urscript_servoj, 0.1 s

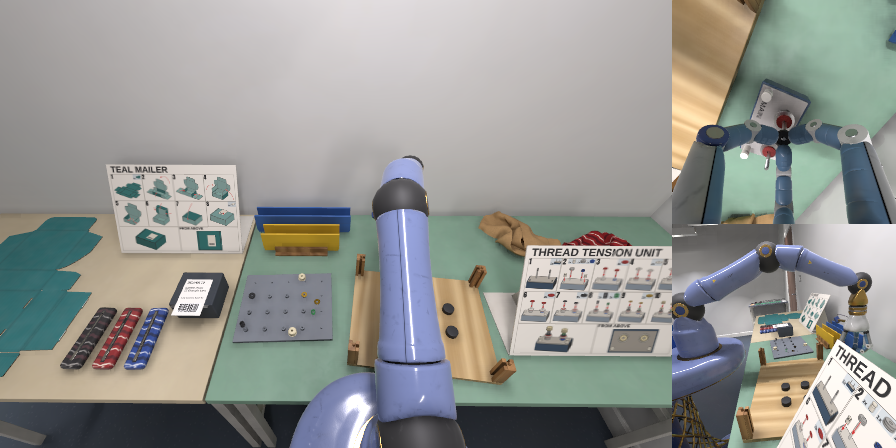R joints 16 60 -21 60 20 64 -11, 599 -274 91, -1 0 -100, 90 -43 -1, 14, tips 0 -16 132, 13 7 132, -12 7 133. Torso joints 580. Base. Camera 18 126 789, 69 -22 -69, -31 -95 0
servoj([0.2869, 1.0499, -0.3719, 1.0500, 0.3509, 1.1089, -0.2003])
rq_move(230)
set_thumb([0.000, -0.016, 0.132])
set_index([0.013, 0.007, 0.132])
set_middle([-0.012, 0.007, 0.133])
set_torso([0.580])
set_base([0.000, 0.000, 0.0000])

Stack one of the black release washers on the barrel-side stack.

servoj([0.2884, 1.0635, -0.3686, 1.0496, 0.3529, 1.0955, -0.2007])
rq_move(255)
set_thumb([0.000, -0.013, 0.130])
set_index([0.011, 0.004, 0.130])
set_middle([-0.009, 0.005, 0.131])
set_base([0.000, 0.000, -0.0001])
